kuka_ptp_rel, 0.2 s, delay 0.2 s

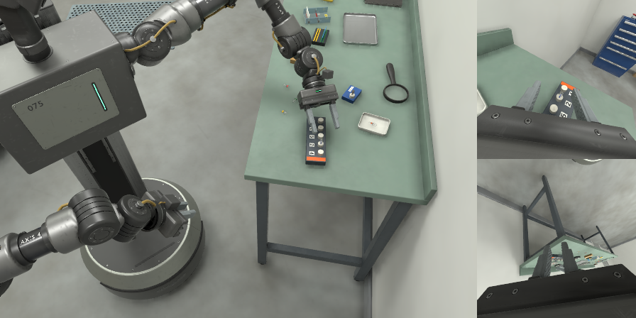R joints 88 8 -81 95 -60 11 82, 459 122 950, -17 62 -76, -98 -18 8, 20. L joints 46 105 -91 102 19 21 -99, 429 610 901, 84 -33 -43, -36 -93 0, 60. Torso joints 659. Camera 938 11 1811, -50 29 -81, 55 83 -5

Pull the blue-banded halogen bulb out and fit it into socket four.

R: PTP_REL {A1 -0.01, A2 0.05, A3 0.01, A4 0.05, A5 0.00, A6 0.00, A7 0.00}
L: PTP_REL {A1 -0.09, A2 0.05, A3 0.09, A4 0.37, A5 -0.08, A6 -0.13, A7 -0.26}
